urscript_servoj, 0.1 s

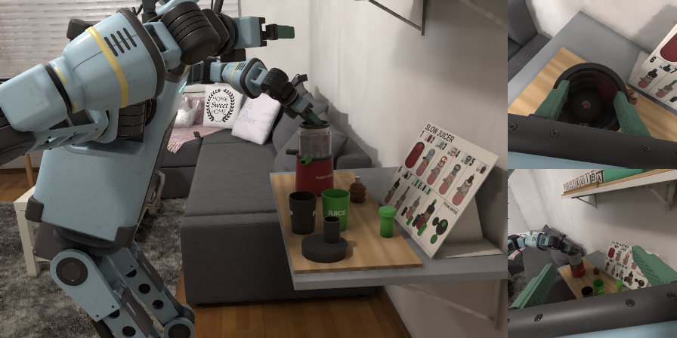R joints 100 112 -49 136 -11 34 -55, 330 -274 1316, 54 84 -7, 84 -54 8, 110. L joints 104 75 -90 119 -138 69 76, 539 424 996, 66 25 -71, 36 -93 0, 65. Torso joints 451. Base. Camera 286 -1223 1356, 2 95 -30, 100 -4 -4
servoj([1.7509, 1.9476, -0.8590, 2.3785, -0.1884, 0.5940, -0.9557]) # right
rq_move(0) # right
servoj([1.8207, 1.3078, -1.5737, 2.0846, -2.4105, 1.2098, 1.3241]) # left
rq_move(104) # left
set_torso([0.451])
set_base([0.000, 0.000, 0.0000])

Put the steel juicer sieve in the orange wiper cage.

servoj([1.8050, 1.3065, -1.5783, 2.0828, -2.4278, 1.1992, 1.3357]) # left
rq_move(87) # left
set_base([0.000, 0.000, 0.0001])
